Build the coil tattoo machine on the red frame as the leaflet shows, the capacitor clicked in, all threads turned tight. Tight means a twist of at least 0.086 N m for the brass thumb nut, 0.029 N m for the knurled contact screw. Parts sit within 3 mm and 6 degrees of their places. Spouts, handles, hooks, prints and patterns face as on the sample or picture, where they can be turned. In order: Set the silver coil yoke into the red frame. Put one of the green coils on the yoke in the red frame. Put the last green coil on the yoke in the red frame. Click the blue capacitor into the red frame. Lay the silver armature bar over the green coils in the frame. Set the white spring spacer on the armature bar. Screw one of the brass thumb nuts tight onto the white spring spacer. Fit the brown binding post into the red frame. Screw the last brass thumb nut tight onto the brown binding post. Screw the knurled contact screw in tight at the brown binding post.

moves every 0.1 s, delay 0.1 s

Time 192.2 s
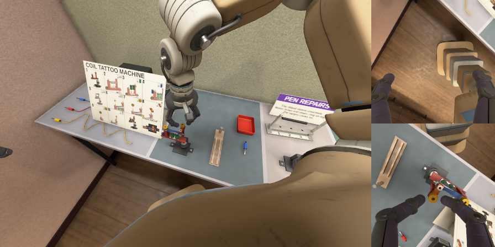C553 R497588315500600500408500461025t500479645i500520646e548497319 L406547263500600500592500538126t500575646i500426647e389479211

R501498500500446500500
R501498500500446500500
R501499499500446500500
R501499499500446500500e498493494
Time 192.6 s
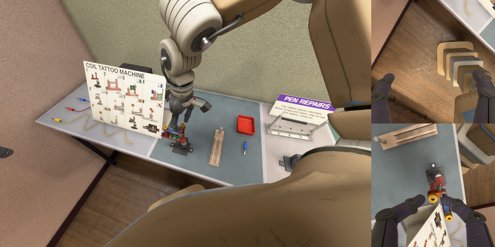C553 R497588315500600500460500408025t500479645i500520646e548494318 L406547263500600500592500538126t500575646i500426647e389479211

R502499499500447500500
R501499499500446500500
R501499499500446501500
R501499500500447501500e498493494
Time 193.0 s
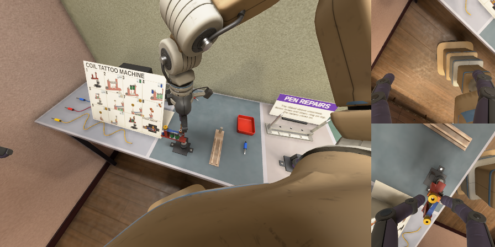C553 R497588315500600500535500406025t500479645i500520646e547492316 L406547263500600500592500538126t500575646i500426647e389479211

R501498500500447500500
R502499499500446500500
R502499499500450500500
R502499499500467501500
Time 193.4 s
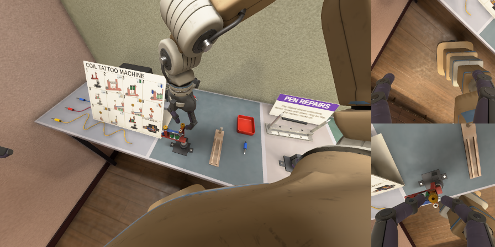C553 R497588315500600500589500455025t500479645i500520646e546489313 L406547263500600500592500538126t500575646i500426647e389479211

R501499499500487500500
hold
hold
hold
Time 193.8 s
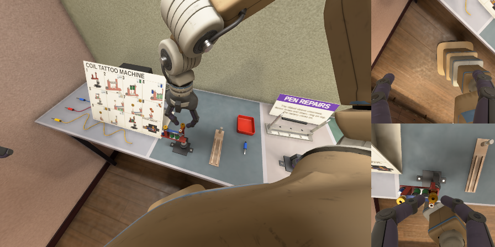C553 R497588315500600500597499474025t500479645i500520646e546489313 L406547263500600500592500538126t500575646i500426647e389479211

hold
R502499500
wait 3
R501500499t500504500i500495500
R501501499
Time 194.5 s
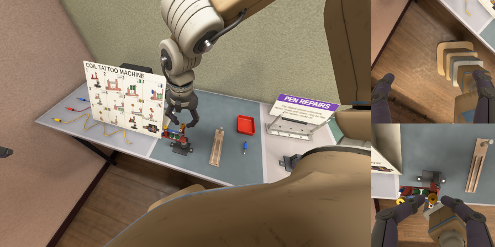C553 R497588315500600500596500473023t500480645i500520646e546489313 L406547263500600500592500538126t500575646i500426647e389479211

R501501499500501501500i500495500
R501501499500502501500t500504501i500495500
R502500499500503500500i500495500
R502500499500507500500t500504500i500501500
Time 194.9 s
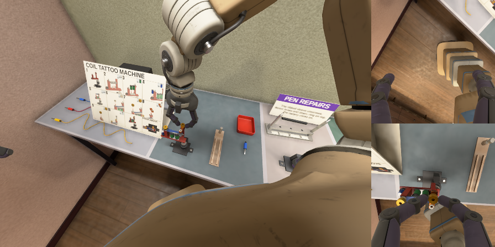C553 R497589315500600500596500471014t500484646i500515647e546489313 L406547263500600500592500538126t500575646i500426647e389479211

R501499499500526500500t500506498i500491497e499502501
R501499500500542500500t500517492i500475488
R502499500500534500500t500526485i500462476
Rt500528483i500459472
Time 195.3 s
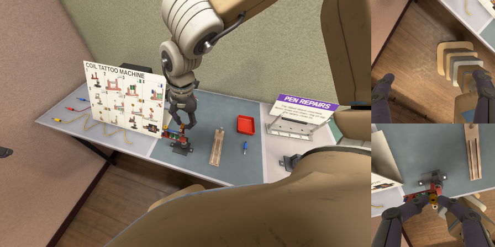C553 R497589315500600500576500435010t500486645i500513646e547490314 L406547263500600500592500538126t500575646i500426647e389479211

R501499499t500528483
Rt500528484
R502498499500504500500
R502498500500524500500
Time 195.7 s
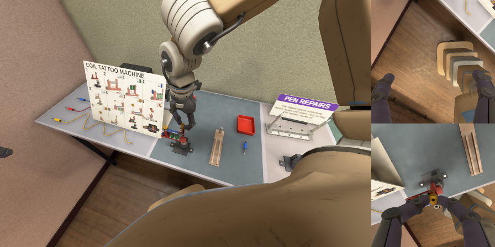C553 R497589315500600500573500432010t500487645i500513646e546490314 L406547263500600500592500538126t500575646i500426647e389479211

R502499500500541500500
R503499500500533500500
R502498499500516500500
hold
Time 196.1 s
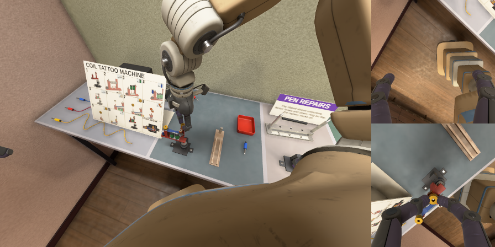C553 R497589315500600499541500409009t500487645i500513646e547492316 L406547263500600500592500538126t500575646i500426647e389479211

hold
R502499499500523500500e500501501
R502499499500543500500
R502499499500535500500
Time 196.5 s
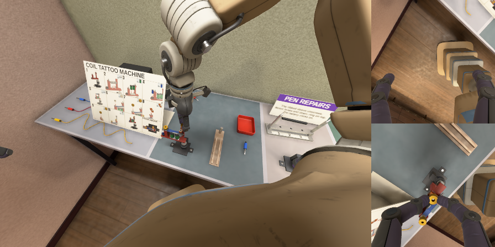C553 R497589315500600500514500401009t500487645i500513646e547493316 L406547263500600500592500538126t500575646i500426647e389479211

R502499499500516500500
hold
hold
R502499499500524500500
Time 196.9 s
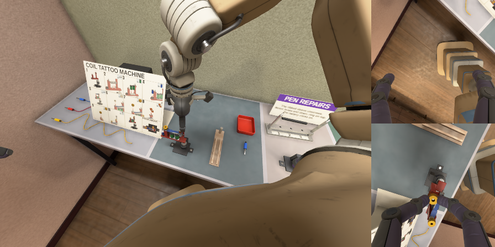C553 R497589315500600500501500400009t500487645i500513646e547493317 L406547263500600500592500538126t500575646i500426647e389479211

R502499499500543500500
R504499499500536500500
hold
R507499497500504499500
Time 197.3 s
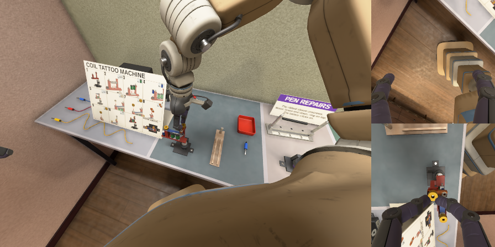C553 R497589315499600500460499408006t500488645i500510645e549495318 L406547263500600500592500538126t500575646i500426647e390479210

hold
R507499497
Rt500520489i500470482
R507497497t500507497i500489495
R507496497t500499500i500501500
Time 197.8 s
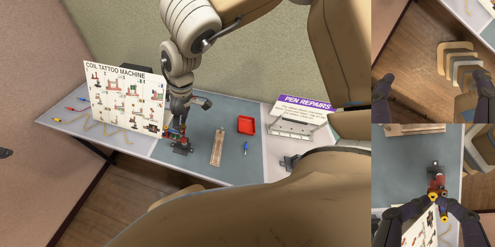C553 R497589315499600500459500409007t500487645i500511645e548495318 L406547263500600500592500538126t500575646i500426647e390479210

Rt500498500i500502500
Rt500497499i500503499
Rt500494500i500506500
Rt500493500i500507500
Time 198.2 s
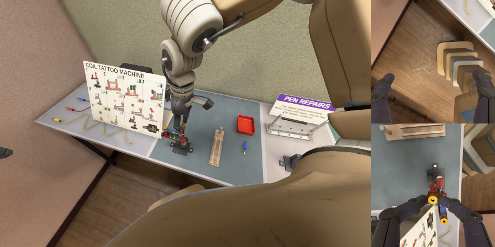C553 R497588315500600500459500409018t500482645i500516646e548495318 L406547263500600500592500538126t500575646i500426647e389479211

Rt500497501i500505501
hold
hold
hold
hold
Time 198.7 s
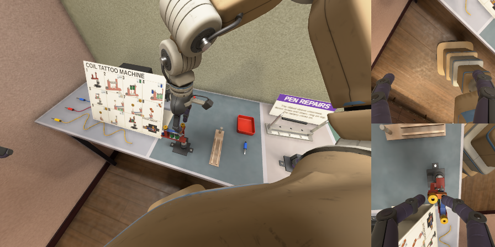C553 R497588315500600500459500409026t500479646i500521646e548495318 L406547263500600500592500538126t500575646i500426647e389479211

R501490500i500499500e501493495
R502481500500499500500
R507470501500492500500
R515465504500485500500
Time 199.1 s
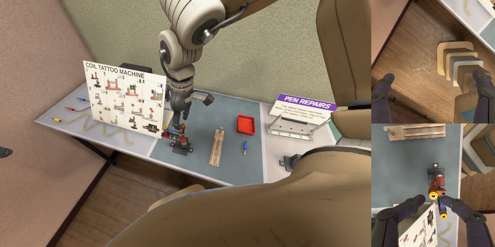C553 R498581316500600500463500407025t500479646i500520646e550491316 L406547263500600500592500538126t500575646i500426647e389479211

R529475510500480500500
R542490515500479500500
R550500518500479500500e543499501
R551502519500479500500e544501500
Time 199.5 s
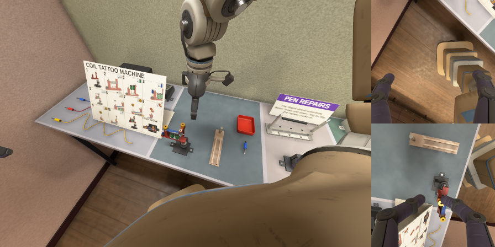C553 R513576322500600500491500400025t500479646i500520646e566487314 L406547263500600500592500538126t500575646i500426647e389479211

R550503518500479500500e541503498
R550504518500479499500
R548507517501479499500
R546512516501477499500e537520503
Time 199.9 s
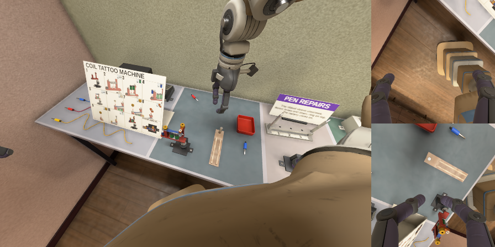C553 R532578329499600500521500402025t500479646i500520646e583490313 L406547263500600500592500538126t500575646i500426647e389479211

R535525512501477500500
R522537507500479499500
R510543503501487499500e502529518
R503543500e498531519
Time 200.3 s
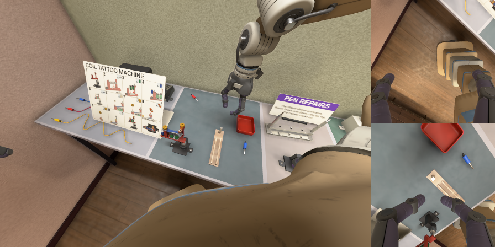C553 R543592333500600500547500411025t500479646i500520646e590501318 L405547263500600500592500538126t500575646i500426647e388479211

R500542499501499500500e497534518
R500539499e496531515
R500530499
R500520499
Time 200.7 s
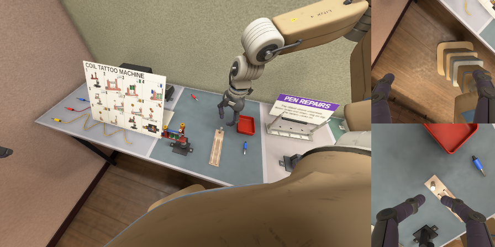C553 R543608333500600500547500412025t500479646i500520646e589512324 L406547263500600500592500538126t500575646i500426647e388479211

R500510498
R500503498
hold
hold
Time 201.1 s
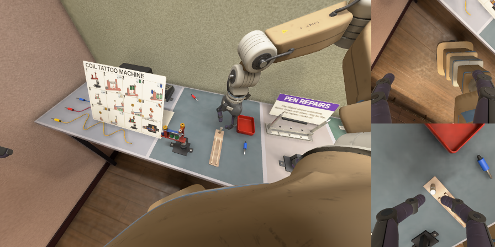C553 R543611333500600500547500412025t500479646i500520646e589514325 L406547263500600500592500538126t500575646i500426647e389479211

hold
hold
R500498499
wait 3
R500504499
R500509499e499511504
R500516499e499519506
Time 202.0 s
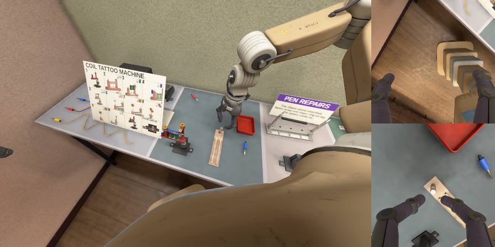C553 R543613333500600500547500412025t500479646i500520646e589516325 L406547263500600500592500538126t500575646i500426647e389479211

R500520499
R500518499
R501512498
R501505499
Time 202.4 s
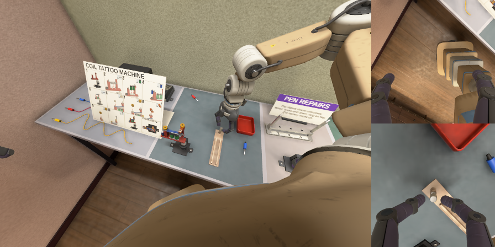C553 R543620333500600500547500412025t500479646i500520646e588522327 L406547263500600500592500538126t500575646i500426647e388479211

R500501499
hold
hold
Rt500505500i500495500
hold
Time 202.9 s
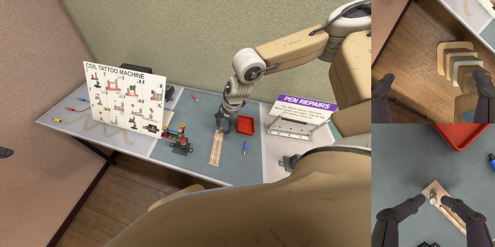C553 R543621333500600500547500412023t500480646i500519646e588523327 L406547263500600500592500538126t500575646i500426647e388479211

Rt500505500i500495500
Rt500505500i500495500
Rt500505500i500495500
Rt500505500i500495500
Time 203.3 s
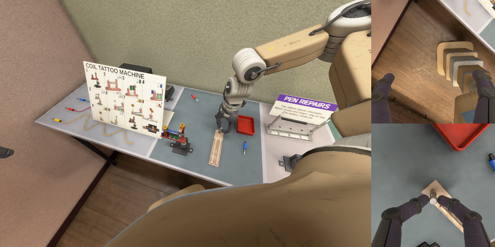C553 R543621333500600500547500412011t500486646i500514647e588523327 L406547263500600500592500538126t500575646i500426647e388479211

Rt500503499i500496499
Rt500507497i500489495
Rt500511494i500482491
Rt500512494i500481491
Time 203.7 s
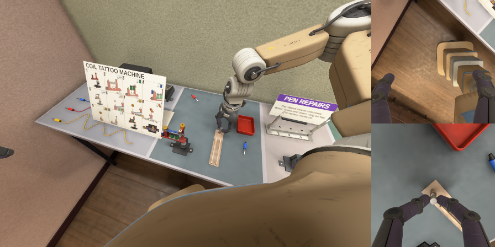C553 R543621333500600500547500412008t500488646i500512646e588523327 L406547263500600500592500538126t500575646i500426647e388479211

Rt500513494i500481491
hold
hold
R500489499
R500478499
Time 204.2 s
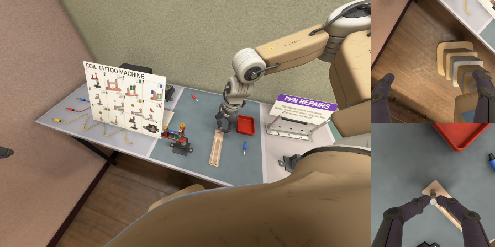C553 R543620333500600500547500412007t500488646i500512646e588522327 L406547263500600500592500538126t500575646i500426647e388479211

R500462499
R501452499
R500444499
R500444498499498500500e502463484
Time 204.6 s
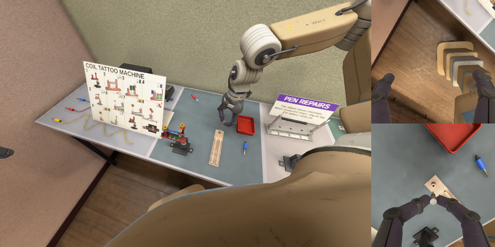C553 R543602333499600501547501412007t500488646i500512646e592513323 L406547263500600500592500538126t500575646i500426647e388479211

R498452498499486499500e498464485
R496462497500472499500e495472488
R493472496500464499500e492481493
R489478493500462500500e489485496
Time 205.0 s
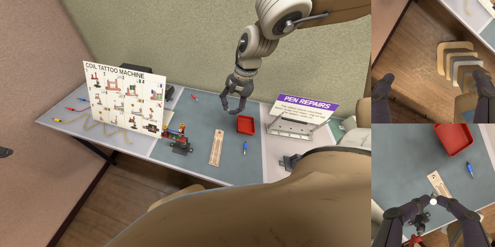C553 R541586332500600501573501431007t500488646i500512646e591500318 L405547263500600500592500538126t500575646i500426647e389479211

R483484491499461500500e485487499
R479488489500462500500e481488500
R476491488500462500500
R473493486500462500500
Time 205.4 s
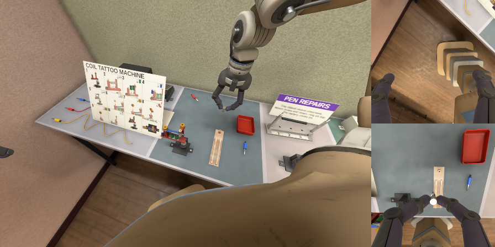C553 R533581329500600500598500479007t500488646i500512646e584495317 L406547263500600500592500538126t500575646i500426647e388479211

R471494485500461500500
R472495485500461500500
R472495485499461500500
R472494486500461500500e473491497
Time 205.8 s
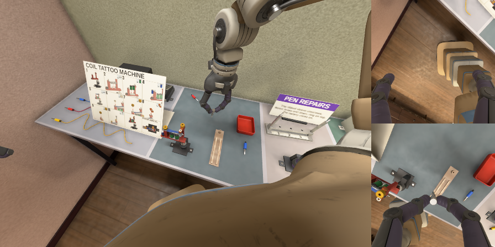C553 R521579323501600500594499534007t500488646i500512646e573492318 L406547263500600500592500538126t500575646i500426647e389479211

R472494486500461501500e473490495
R472494486500461501500
R472494486499461501500
R472495486500461500500
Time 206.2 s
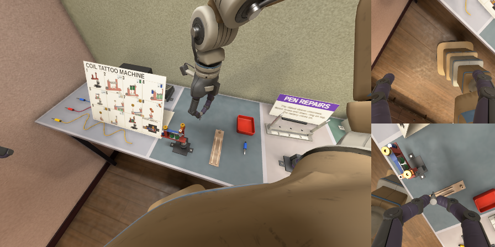C553 R509577318500600500561500579007t500488646i500512646e562488316 L406547263500600500592500538126t500575646i500426647e389479211

R473495486500462500500
R474495486500462501500
R477498487500463501500
R482502490500466500500
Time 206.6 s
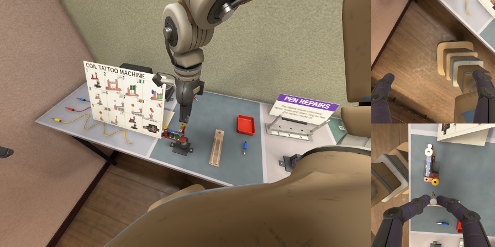C553 R498576312500600500512500599007t500488646i500512646e551487312 L406547263500600500592500538126t500575646i500426647e389479211

R489506494500473500500e486500495
R496508497500482501500e493501498
R501505499500491501500
hold
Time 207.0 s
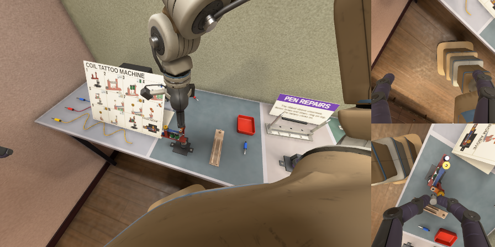C553 R495578311500600500484500599007t500488646i500512646e548486311 L406547263500600500592500538126t500575646i500426647e389479211

hold
R501499499500500500500
hold
hold
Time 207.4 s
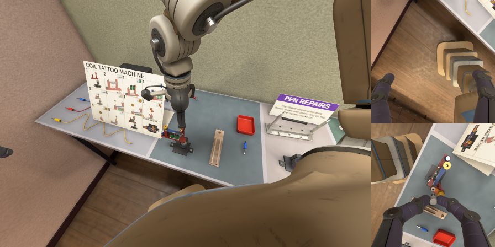C553 R495579311500600500483500599007t500488646i500512646e547486311 L406547263500600500592500538126t500575646i500426647e389479211

R501501499
R501504499
R501506499
R501505499
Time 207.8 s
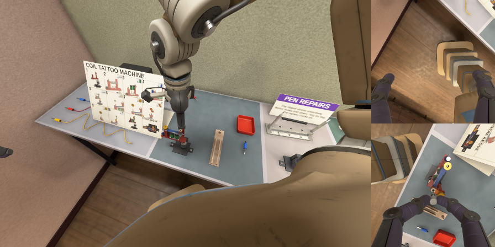C553 R495580311500600500483500599007t500488646i500512646e547487312 L406547263500600500592500538126t500575646i500426647e389479211

R501504500
R502503500
R502502499
R502502499
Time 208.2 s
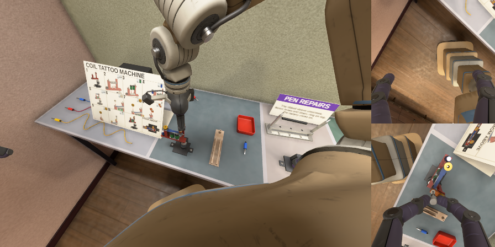C553 R495582311500600500483500599007t500488646i500512646e546488312 L406547263500600500592500538126t500575646i500426647e389479211

R501502499
R501503499
R501504499
R501504499
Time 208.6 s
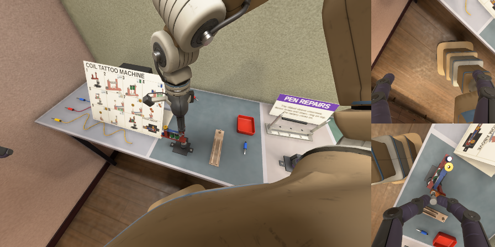C553 R495584311500600500483500599007t500488646i500512646e546489313 L406547263500600500592500538126t500575646i500426647e389479211

R501504500
R502504500
hold
R501500499
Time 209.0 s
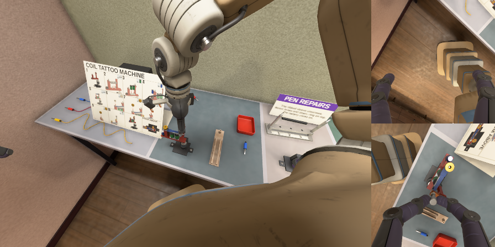C553 R495585311500600500483500599007t500488646i500512646e545490314 L406547263500600500592500538126t500575646i500426647e389479211

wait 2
R501500499500522500500
R501500499500545500500
R501500499500556500500
R501500499500558501500
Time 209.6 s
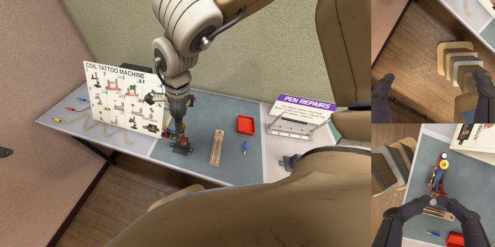C553 R495585311500600500522500597007t500488646i500512646e545492315 L406547263500600500592500538126t500575646i500426647e389479211

R501500499500558501500
R501500499500559500500e500507505
R501500499500558500500
R501500499500557500500
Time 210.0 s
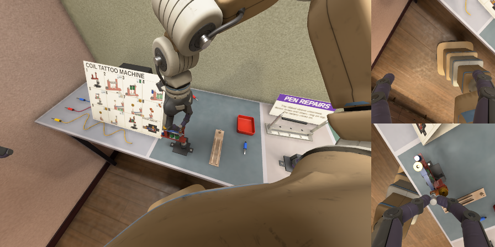C553 R495585311500600500586500551007t500488645i500512646e546495317 L406547263500600500592500538126t500575646i500426647e389479211

R501500499500558500500
R501500499500559500500
R501500499500557500500e500506504
R501500498500557501500
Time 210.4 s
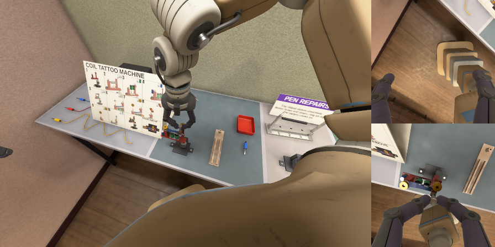C553 R495585311500600500596500473007t500488645i500512646e546498319 L406547263500600500592500538126t500575646i500426647e389479211

R501500498500558500500e499498499
R501500499500558500500
R501500499500558500500
R501500499500558501500e500500500
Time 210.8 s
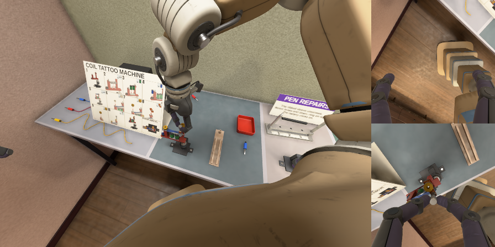C553 R495586311500600500547500412007t500488646i500512646e546499320 L406547263500600500592500538126t500575646i500426647e389479211

R500500499500558500500
R500500498500557500500e498501500
R500500499500559500500e499501500
R500500499500559501500e500498499
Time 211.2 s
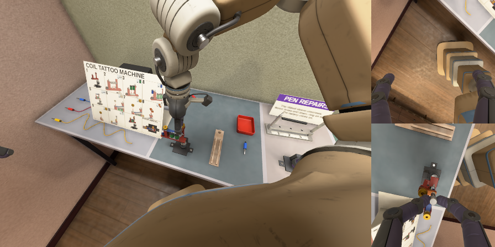C553 R495586311500600500468500405007t500488646i500512646e546498320 L406547263500600500592500538126t500575646i500426647e389479211

R500500499500558501500
R500500499500558500500
R500500499499557500500e499500499
R500500499500558500500
